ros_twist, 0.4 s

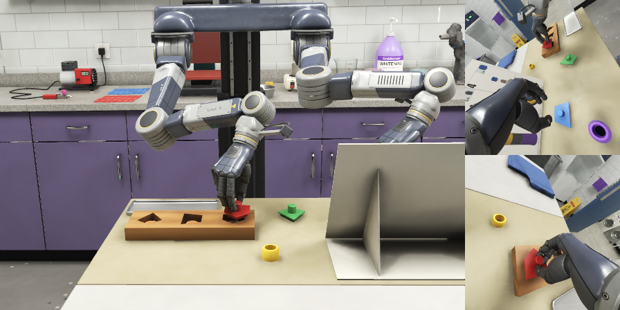R 546 -45 872, 0 0 -100, 76 -66 0, 12, tips 14 34 124, 25 65 126, 6 57 125, -10 42 57, -22 41 52. L 535 325 927, 0 0 -100, -35 94 0, 33, tips 15 -23 124, 24 -71 125, 6 -71 125, -10 -40 66, -21 -39 60. Base. Camera 1757 -86 1324, -96 3 -27, 3 100 -2

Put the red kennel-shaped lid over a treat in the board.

right_twist: {linear: {x: -0.008, y: -0.018, z: -0.032}, angular: {x: 0.00, y: -0.01, z: 0.07}}
right_gripper: {position: 0.000}
right_thumb: {thumb_x: -0.001, thumb_y: -0.008, thumb_z: 0.003}
right_index: {index_x: 0.000, index_y: 0.004, index_z: 0.001}
right_middle: {middle_x: 0.000, middle_y: 0.002, middle_z: -0.002}
right_ring: {ring_x: 0.001, ring_y: 0.000, ring_z: 0.008}
right_little: {little_x: -0.001, little_y: -0.003, little_z: 0.005}
left_twist: {linear: {x: 0.000, y: -0.001, z: 0.000}, angular: {x: 0.00, y: 0.00, z: 0.00}}
left_gripper: {position: 0.034}
left_thumb: {thumb_x: 0.000, thumb_y: 0.000, thumb_z: 0.000}
left_index: {index_x: 0.000, index_y: 0.000, index_z: 0.000}
left_middle: {middle_x: 0.000, middle_y: 0.000, middle_z: 0.000}
left_ring: {ring_x: 0.000, ring_y: 0.000, ring_z: 0.000}
left_little: {little_x: 0.000, little_y: 0.000, little_z: 0.000}
cmd_vel: {linear: {x: 0.000, y: 0.000}, angular: {z: 0.000}}
